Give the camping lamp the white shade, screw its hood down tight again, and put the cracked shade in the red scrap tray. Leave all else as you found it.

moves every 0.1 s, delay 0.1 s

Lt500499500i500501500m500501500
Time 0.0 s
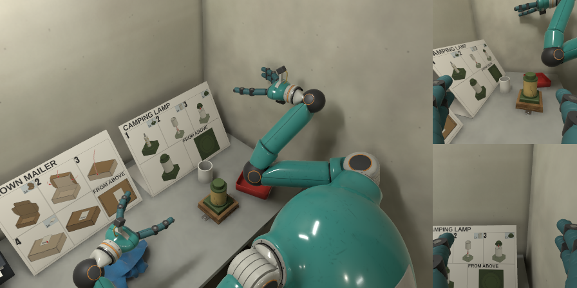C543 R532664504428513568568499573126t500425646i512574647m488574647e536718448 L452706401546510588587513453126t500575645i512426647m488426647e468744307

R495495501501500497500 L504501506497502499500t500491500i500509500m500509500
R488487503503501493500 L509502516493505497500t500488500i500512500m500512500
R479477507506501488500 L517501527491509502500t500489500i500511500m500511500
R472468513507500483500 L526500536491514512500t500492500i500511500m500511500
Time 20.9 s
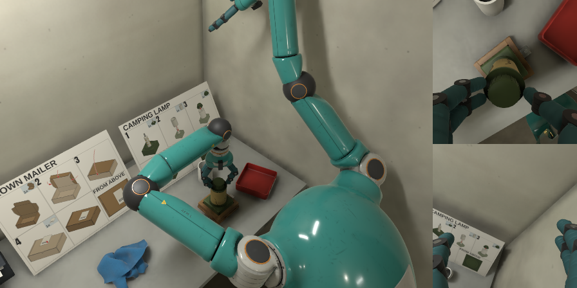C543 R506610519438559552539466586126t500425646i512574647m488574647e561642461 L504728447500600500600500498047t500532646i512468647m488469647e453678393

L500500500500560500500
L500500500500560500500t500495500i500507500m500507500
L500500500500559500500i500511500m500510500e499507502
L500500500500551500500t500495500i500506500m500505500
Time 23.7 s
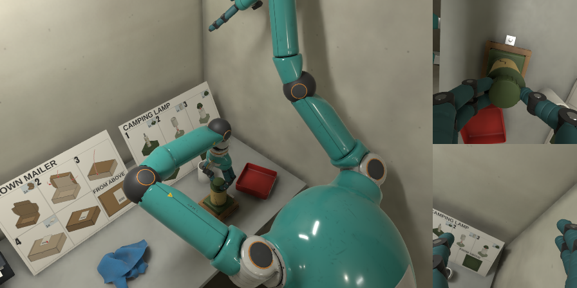C543 R506610519438559552539466586126t500425646i512574647m488574647e561642461 L504728446500600501407500538031t500526645i512477647m488477646e456664389

L500500500500441500500t500491497i500507498m500507498e505487497
L500500500500441499500t500498500i500501500m500501500
L500499500500449499500t500501500i500499500m500499500
L500499500500472500500t500502500i500497500m500497500
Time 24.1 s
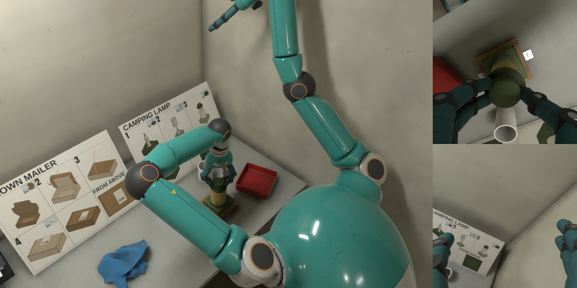C543 R506610519438559552539466586126t500425646i512574647m488574647e561642461 L504728446500600501410500456034t500527646i512476647m488476647e458659388

L500500500t500503500i500497500m500496500
Lt500505500i500493500m500494500
Lt500505500
Lt500503500m500496500
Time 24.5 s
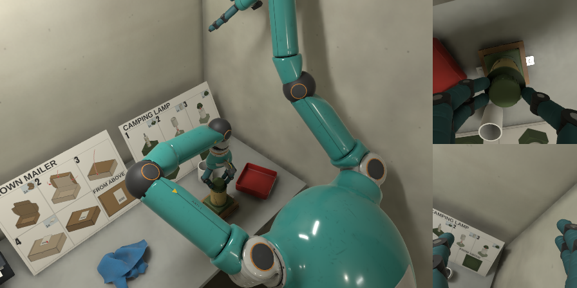C543 R506610519438559552539466586126t500425646i512574647m488574647e561642461 L504728446500600501413500450042t500531645i512472647m488471647e458659388

Lt500501500
L500500500500517500500
L500500500500542500500
L500500500500556500500e496510502
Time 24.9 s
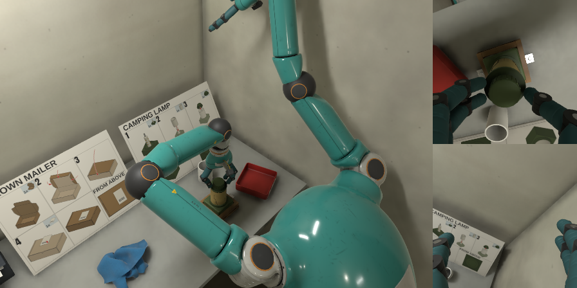C543 R506610519438559552539466586126t500425646i512574647m488574647e561642461 L504728446500600501405500467047t500533645i512469647m488469647e458659388

L500500501500559500500
L500500501500559500500
L500500500500560500500e497509503
L500500500500560501500
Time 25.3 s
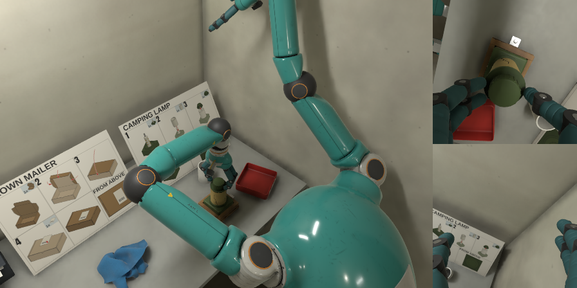C543 R506610519438559552539466586126t500425646i512574647m488574647e561642461 L504728447501600500422500562047t500533645i512468647m488469647e456665389

L501500500500559501500
L501501500500559500500
L500500500500559500500
L500500500500560500500e498508502
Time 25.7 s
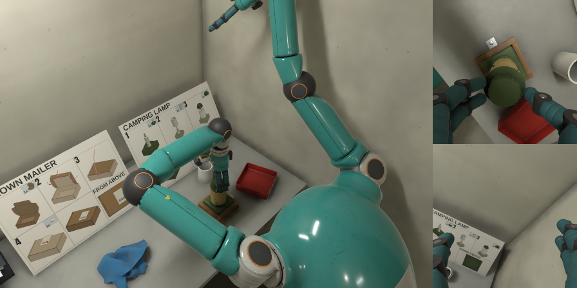C543 R506610519438559552539466586126t500425646i512574647m488574647e561642461 L504728447500600500488500599047t500533645i512468647m488469647e455669390

L501500500500560500500
L501500500500560500500
L500500500500560500500
L500500500500559500500e499508503
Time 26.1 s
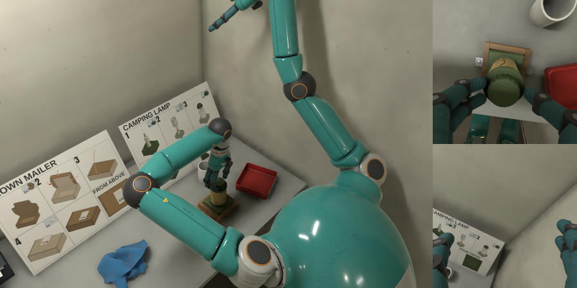C543 R506610519438559552539466586126t500425646i512574647m488574647e561642461 L504728447500600500570500571047t500533645i512468647m488469647e454674392

L500500499500559500500
L500500499500560500500
L500501500500559500500
L500501500500560500500e499508502
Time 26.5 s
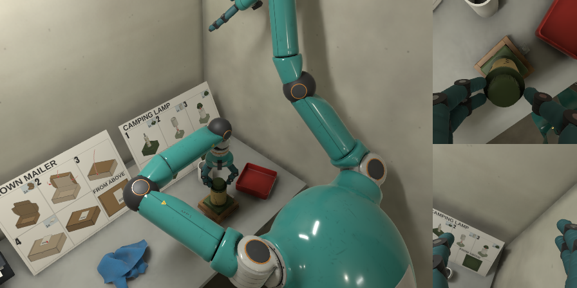C543 R506610519438559552539466586126t500425646i512574647m488574647e561642461 L504728446500600500599500490047t500533645i512468647m488469647e453678393

L500500500500560500500t500498500i500502500m500502500
L500499500500560500500t500490500i500506500m500510500
L500500500500559500500t500490500m500510500
L500500500500542500500t500495500i500506500m500505500e499506501
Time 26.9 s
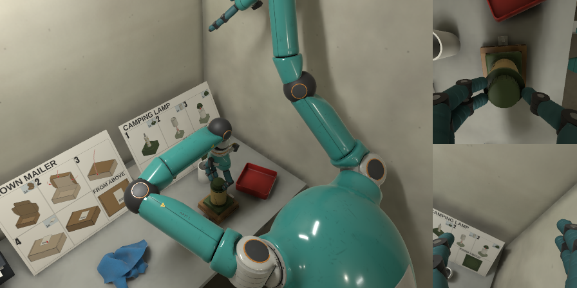C543 R506610519438559552539466586126t500425646i512574647m488574647e561642461 L504728446500600500554500416038t500528646i512472647m488473647e452682394

L500500500500518500500t500501500i500506500m500500499
Lt500497499i500502499m500503499
L500501500t500490497i500505498m500508498
Lt500486496i500507498m500510498
hold
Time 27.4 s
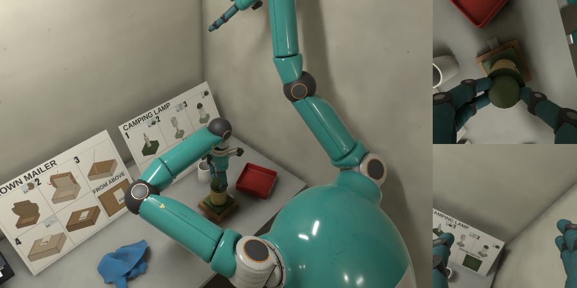C543 R506610519438559552539466586126t500425646i512574647m488574647e561642461 L504728446500600500530500405032t500525645i512476646m488475646e452684394

L500500500500493500500t500488497
L500500500500470500500t500489497
L500500500500450500500e501490497
L500500500500442500500
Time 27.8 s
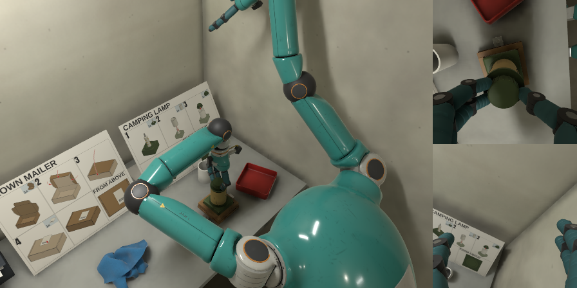C543 R506610519438559552539466586126t500425646i512574647m488574647e561642461 L504728446500600500557500418032t500525645i512476646m488475647e452683394

L500500500500441500500t500488496i500508498m500511497
L500500500500440500500t500486496i500509498m500512497
L500500500500439500500t500485495i500510497m500514496e501488496
L500500500500440500500
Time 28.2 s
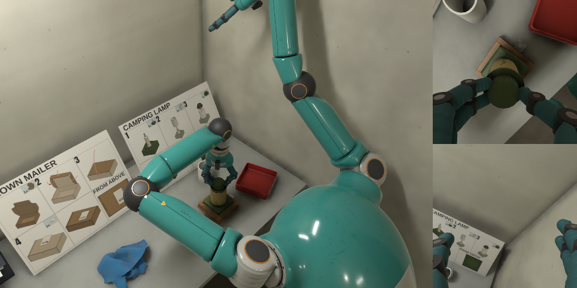C543 R506610519438559552539466586126t500425646i512574647m488574647e561642461 L504728447500600500600500504031t500524645i512476646m488475647e453678393

L500500500500441500500
L500500500500441500500
L500500500500440500500e501488495
L500500500500440500500
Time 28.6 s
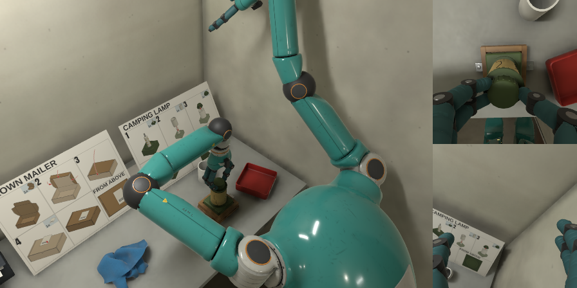C543 R506610519438559552539466586126t500425646i512574647m488574647e561642461 L504728447500600500560500580031t500524645i512476646m488475647e454673391

L500500500500440500500
L500500500500440500500
L500500500500441500500e503487496
L500500500500440500500
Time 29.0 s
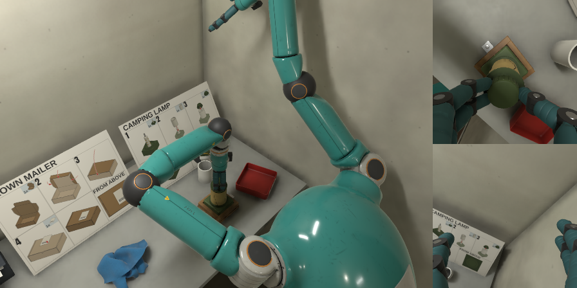C543 R506610519438559552539466586126t500425646i512574647m488574647e561642461 L504728447500600500485500599031t500524645i512476646m488475647e454670391

L500500500500440500500
L500500500500440500500
L500500500500441500500e503489496
L500500500500440500500
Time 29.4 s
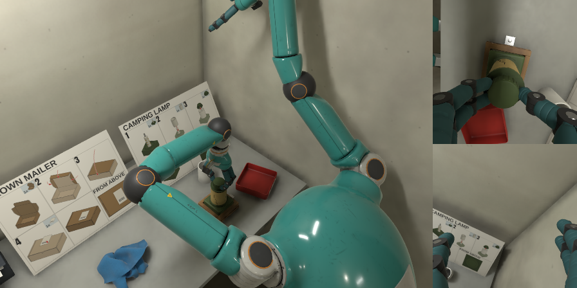C543 R506610519438559552539466586126t500425646i512574647m488574647e561642461 L504728446500600500413500550031t500524645i512476646m488475647e456666389

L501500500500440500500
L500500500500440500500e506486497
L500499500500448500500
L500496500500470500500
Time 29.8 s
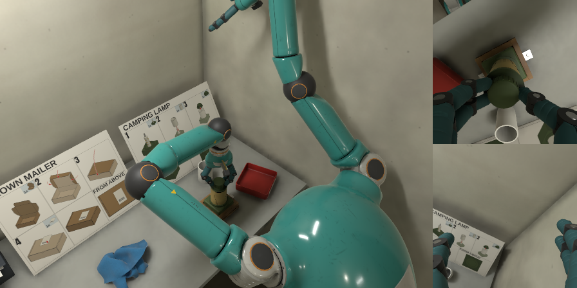C543 R506610519438559552539466586126t500425646i512574647m488574647e561642461 L504728446500600500410500457031t500524645i512476646m488475647e459659388

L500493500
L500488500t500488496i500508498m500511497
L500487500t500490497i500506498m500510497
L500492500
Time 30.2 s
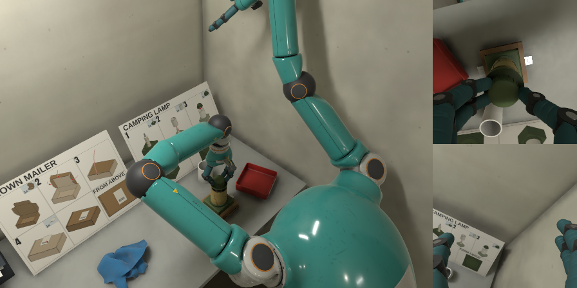C543 R506610519438559552539466586126t500425646i512574647m488574647e561642461 L504724446500600500413500450031t500524645i512476646m488475647e459657387

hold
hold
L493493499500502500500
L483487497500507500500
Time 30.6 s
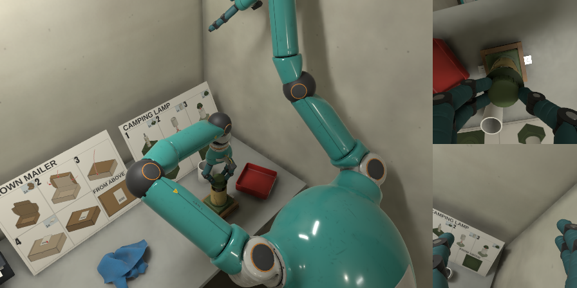C543 R506610519438559552539466586126t500425646i512574647m488574647e561642461 L503722446500600500413500451032t500525645i512476646m488475647e459657386

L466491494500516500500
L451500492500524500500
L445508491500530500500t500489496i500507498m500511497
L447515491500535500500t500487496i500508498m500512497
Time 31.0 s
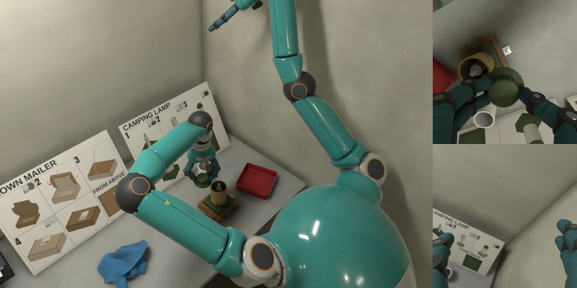C543 R506610519438559552539466586126t500425646i512574647m488574647e561642461 L487720444501600500403501476031t500524645i512476646m488475647e454660378

L458530493500537501500t500486495i500509497m500513496e487520482
L472545495500536501500t500485495i500510497m500514496e489521489
L487554498500532501500e491523499
L496556499500527500500
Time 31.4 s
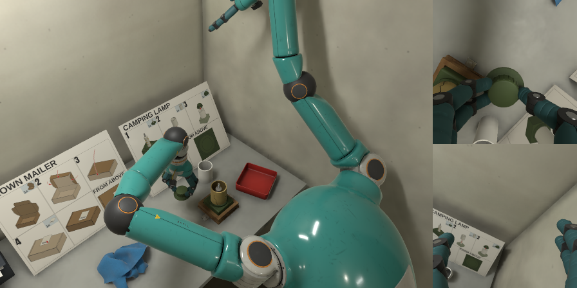C543 R506610519438559552539466586126t500425646i512574647m488574647e561642461 L471735441500600500404500528031t500524645i512476646m488475647e448669370

L500551500500516500500
L501541500501506500500
L501528500
L500518500t500489496i500507498m500511497
